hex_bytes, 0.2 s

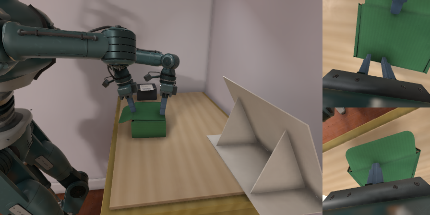R -122 352 822, 22 97 6, 0 -6 100, 0. L 5 354 810, -16 98 -14, -1 14 99, 30. Base. Camera 1237, 0 39 92, 100 0 0

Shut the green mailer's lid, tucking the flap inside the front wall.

81E7F589C80471B802FEE800800800800800800B92800800800
